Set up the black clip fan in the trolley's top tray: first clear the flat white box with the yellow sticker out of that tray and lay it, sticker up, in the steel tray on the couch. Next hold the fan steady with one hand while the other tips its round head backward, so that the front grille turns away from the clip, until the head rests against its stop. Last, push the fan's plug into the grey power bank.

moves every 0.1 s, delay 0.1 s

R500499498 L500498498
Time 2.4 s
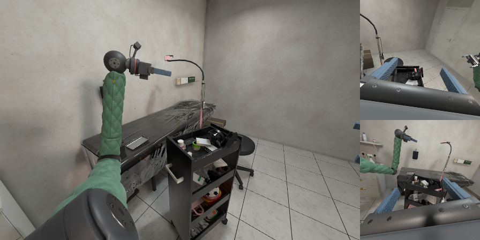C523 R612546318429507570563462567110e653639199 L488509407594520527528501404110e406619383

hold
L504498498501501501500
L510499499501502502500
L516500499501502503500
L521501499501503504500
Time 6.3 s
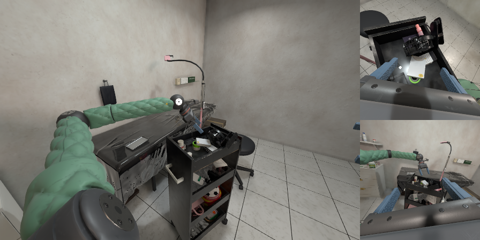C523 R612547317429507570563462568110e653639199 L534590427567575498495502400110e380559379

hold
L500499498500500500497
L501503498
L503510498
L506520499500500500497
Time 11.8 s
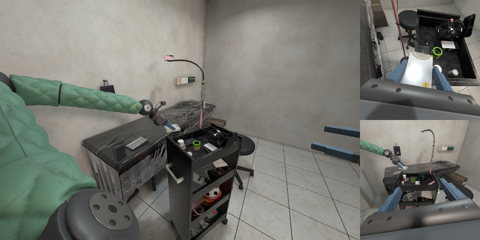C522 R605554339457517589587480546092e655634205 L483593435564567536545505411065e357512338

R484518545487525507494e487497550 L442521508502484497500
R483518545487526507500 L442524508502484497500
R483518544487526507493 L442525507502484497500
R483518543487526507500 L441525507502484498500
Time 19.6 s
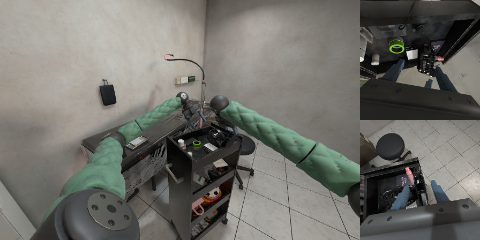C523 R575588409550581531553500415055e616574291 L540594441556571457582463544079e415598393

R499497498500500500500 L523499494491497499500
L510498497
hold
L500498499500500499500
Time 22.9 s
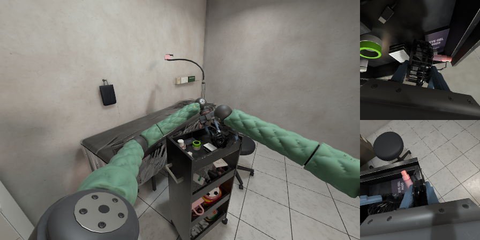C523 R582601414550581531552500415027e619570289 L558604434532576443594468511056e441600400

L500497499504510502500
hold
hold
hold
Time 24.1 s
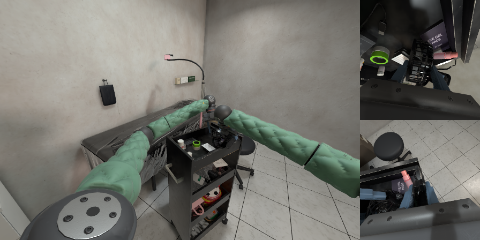C523 R582601414550581531552501415027e619570289 L560603435512582444595473482056e448591403

L500498498504510502500e514491503
R500498498500499500500 L499498498500499500500e506504500
Le504508499
hold
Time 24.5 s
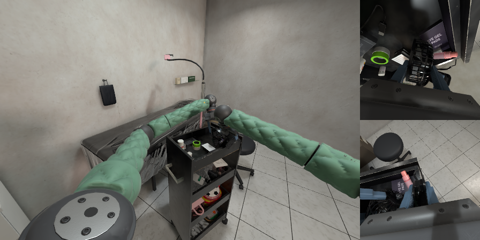C523 R582601414550581531551501414027e619570289 L560603435512582444595474482056e448589403

R500498499 L500498499
R500498498500500500500
R500498498 L500498498500500500520
R500498499 L499499499e506499501
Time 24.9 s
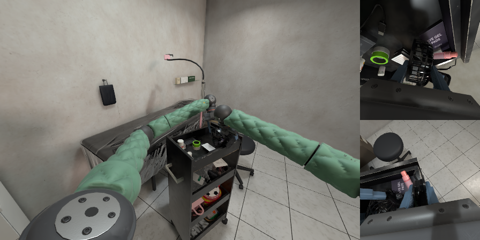C523 R582601414550581531551501414027e619570289 L560603435512582444595474482056e448589403

R500498500500500500518 L499498500500501500500e506494502
L499493502e506491502
L498487506e508488503
L495480512502500500500e507480504
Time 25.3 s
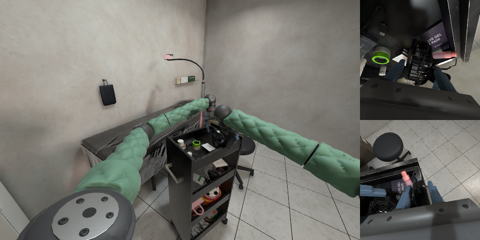C523 R582601414550581531551501414045e619570289 L560601436511582444595474481076e448585404

R499497498 L489476516504502499469e502472504
R496492496 L475481516511507498500e485469501
R492486494 L464495513518511498460e472481497
R484478491501500500500e493487505 L464510511522513497460e469495495
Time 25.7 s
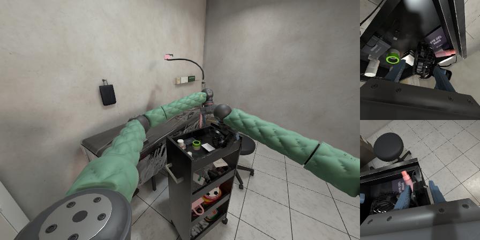C523 R581599413550581531551501414045e619570289 L552595443509588453592475471061e443574404

R475475491502499503494e493477505 L472522508521513497478e472502494
R460484498505496509500e491491507 L480526506518512498500
R448497506508493514484 L487523505515509498500
R440506511510491517500 L492518503511506498500
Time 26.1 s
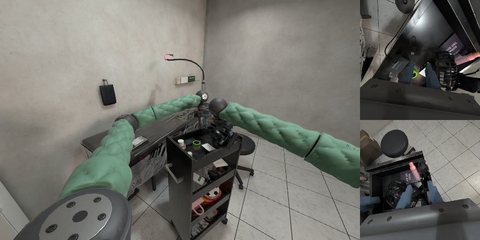C523 R567592413542583537554510417030e619563290 L542604447507597478584483448028e429572402

R439508514511490519491 L495510501506504499500
R441509513511490519500 L498503500503502500500
R439510514511490519487
R441512517512490519500
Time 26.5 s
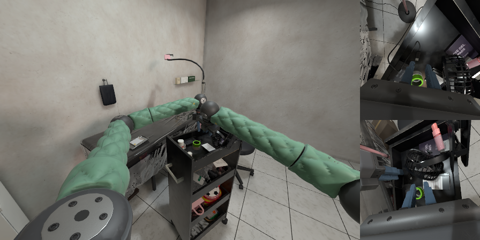C523 R541596419513583555559538429010e613575293 L540609448507599486581486443028e424573400

R446515519511490518495 L500497498
R458517520510492516500
R468516519508493513500
R479512514506495510500
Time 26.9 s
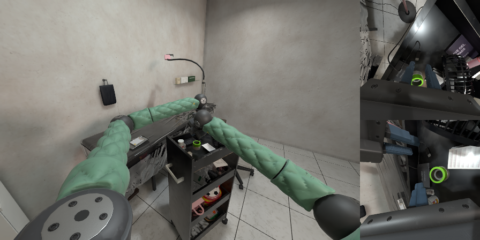C523 R518604429482572567554564445000e603595295 L540609448507599486581486443028e424573400

R488507508504497506500
R494502502
hold
R500498499501500500500
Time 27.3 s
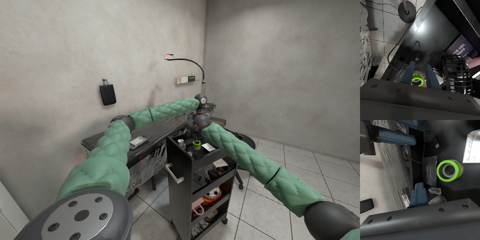C523 R515606431477569569552568449000e601599295 L540609448507599486581486443028e424573400

hold
hold
R499503501 L500505497500500500492
R498508503 L500513495
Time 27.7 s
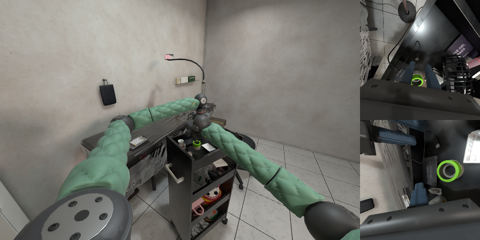C523 R515607432477568569552569449000e601599295 L540610448507599486581486443028e423573400

R496516505500500501500 L500524495500499500500
R496521507 L501532497
R497521505 L501527501
R499517502 L501520503
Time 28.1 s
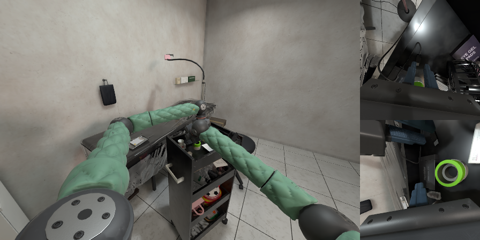C523 R514616435476568569551569449000e598603295 L540622447507599486581486444020e423577399

R500511499 L501512503
R500507498 L501507501
R500506499 L501502500
R499505500
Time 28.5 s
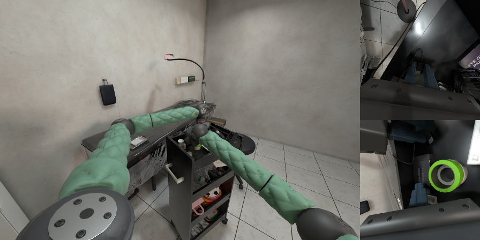C523 R514620435476568569551569449000e597606295 L541626448507599486581486444020e423578399

R499507501
R499509501 L499499500500500499480
hold
L500499500
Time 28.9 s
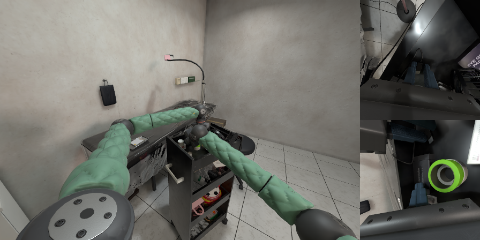C523 R513620436476567570551570450000e597607295 L540626449508599486581486444020e423578400

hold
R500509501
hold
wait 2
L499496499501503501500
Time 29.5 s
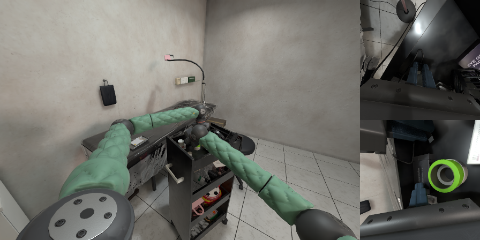C523 R514620436476567570551570450000e597607295 L541626449508599486581485444013e423578400

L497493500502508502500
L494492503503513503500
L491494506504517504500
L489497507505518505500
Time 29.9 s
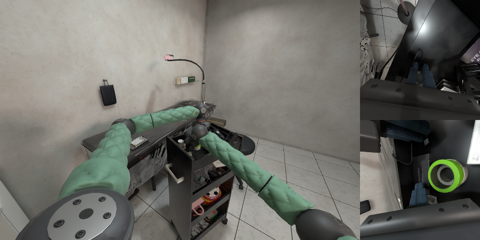C523 R514620436476567570551570450000e597607295 L538624451502599489570491430013e424578401

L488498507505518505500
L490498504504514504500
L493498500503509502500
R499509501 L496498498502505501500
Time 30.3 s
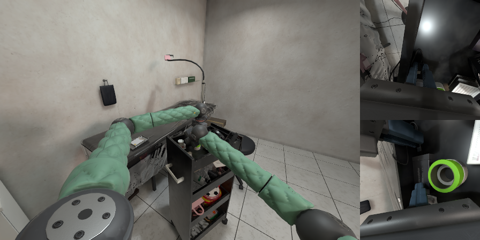C523 R514620436476567570551570450000e597607295 L534624453495600495555499417014e424577401

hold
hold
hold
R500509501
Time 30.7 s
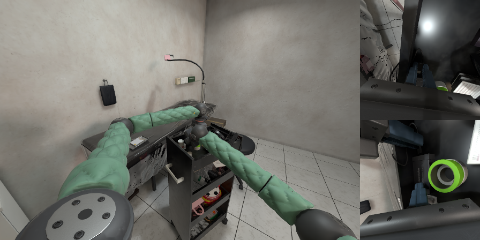C523 R513620436476567570551570450000e597607295 L534624453494600497553500415014e423577400

hold
L498498499498501502500
L496498498496501504500
L496498497497501504500
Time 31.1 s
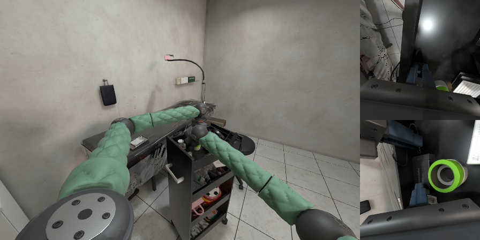C523 R514620436476567570551570450000e597607295 L533624453492599494552499415013e424577401

L496499497
L496499497
R499509501 L495499497
L496499497
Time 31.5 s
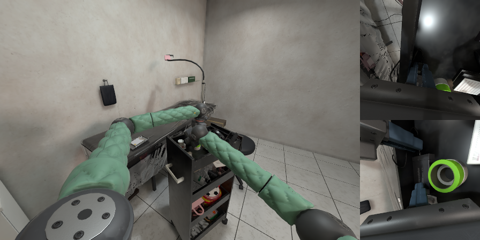C523 R514620436476567570551570450000e597607295 L532624452490599493551499414013e424577401

L496498497
R500509501 L497498497
L497498497
L497499498
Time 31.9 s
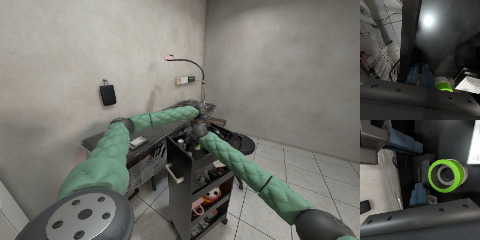C523 R514620436476567570551570450000e597607295 L530624451490599493552499414013e422576400

L498499498
L497499498
L497499497
L496499497
L496499497
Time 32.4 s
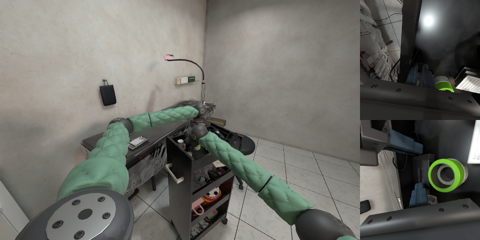C523 R513620436475567570551570450000e597607295 L529624451490599493551499414013e421576400

L496499496
L495499496
R500498499500500500500 L500498499
hold
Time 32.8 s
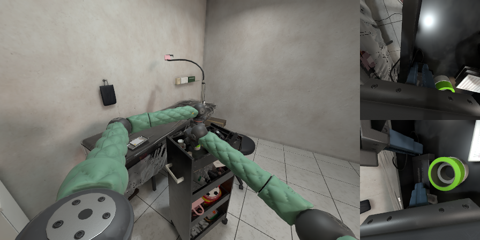C523 R513620436475567570550570450000e597607295 L529624450490599493551500414013e420576399

hold
hold
hold
L500498499
R501499499
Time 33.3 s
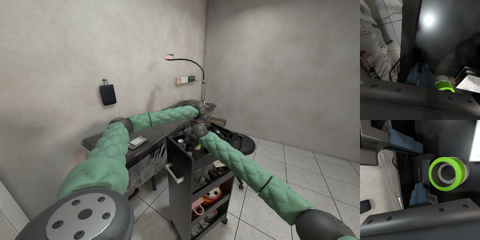C523 R513620435475567570550570450000e597607294 L529624450489599493552499414013e421576399

R501501500 L500499499
R500502500
L500499500
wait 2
R501502500 L500499499500500499510
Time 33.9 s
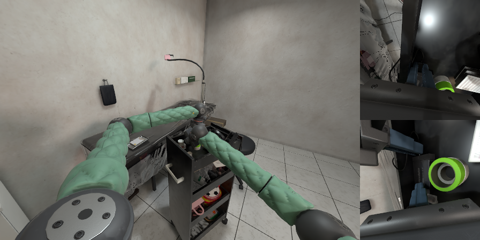C523 R513620436475567570550571450000e597607295 L529624450489599493552499414013e421576399

R501501500 L500498499500500499505
R501495499 L500498499502499500500
R500487496 L500498500503500501500
R502472489 L500491498
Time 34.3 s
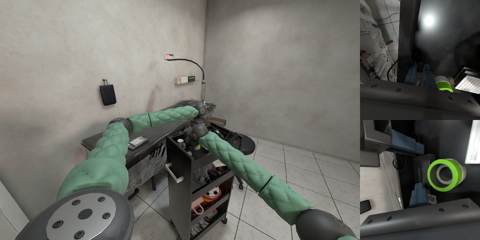C523 R513619435475567570550570450000e597607294 L529624450489599494552501415017e421576399

R506461481501500500510 L501482497
R509457474501500500509 L501471497
R510458469500500500540 L501462497500500500503
R510460470500500500540 L499456500502499497503
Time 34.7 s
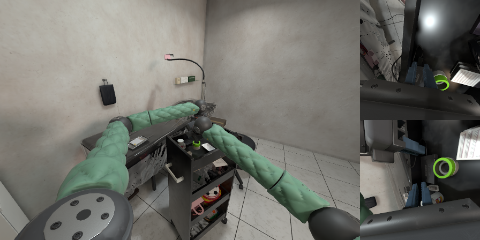C523 R517601425475567570550571450008e606601292 L530614449489599495552502414021e422574399

R509464472500500500540 L497456503504499494515
R507474479499500500540 L494466507506500489500
R504482486499500500537 L494477510508500486517
R501492493 L493483511509500485500
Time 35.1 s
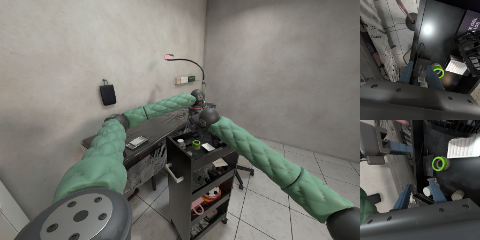C523 R520590416475567570550570450058e612596290 L528599453504600504552501415053e414570397

L493483511509500485512
R500498499 L494483510508500486500
L495484509507500487505
R500498498 L497488506505500491500
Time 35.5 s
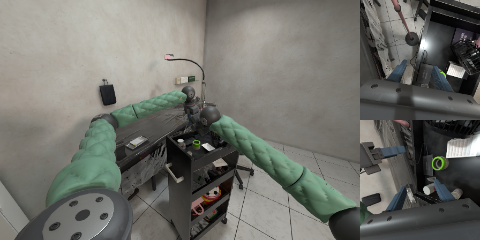C523 R520589416475567570550570450070e612596289 L526594457522596514553500415070e405569393

L497492503503499494500
R501499499 L499496501502500497500
L499497499501500499500
hold
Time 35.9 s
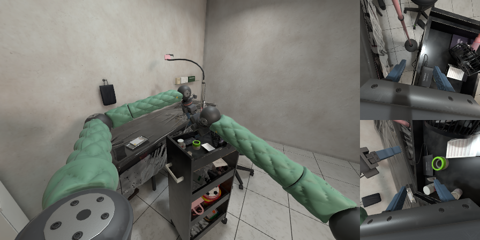C523 R520590416475567570550570450070e613596289 L525591459529594518553500415070e400568391

hold
R499498498
hold
hold
hold
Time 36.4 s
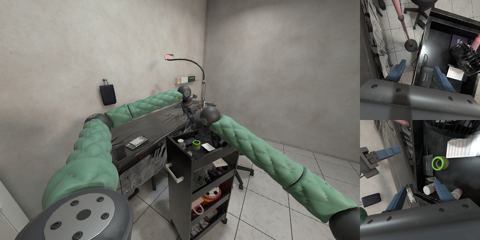C523 R520589416475567570550570450070e612596289 L525591459529594518553500415070e400568391

R499498498
hold
hold
hold
hold
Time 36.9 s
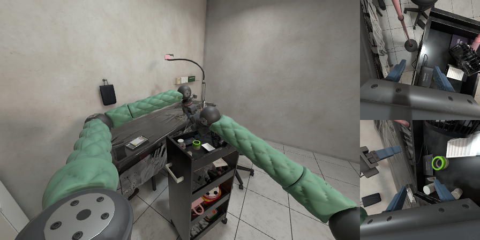C523 R520589416475567570550570450070e612596289 L525591459529594518553500415070e400568391

hold
L500498498
hold
hold
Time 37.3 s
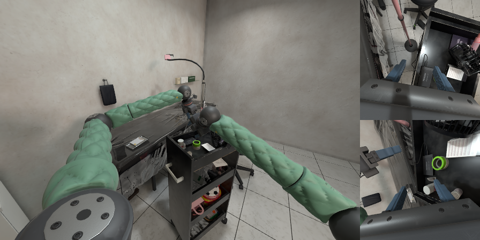C523 R520589416475567570550570450070e612596289 L525591459529594518553500415070e400568391

hold
hold
hold
hold
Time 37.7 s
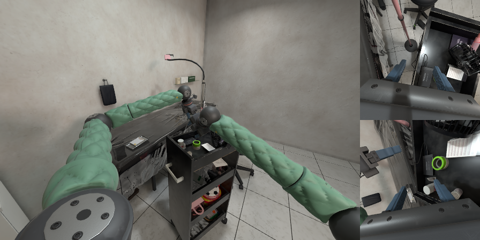C523 R520589416475567570550570450070e612596289 L525591459529594518553500415070e400568391

done
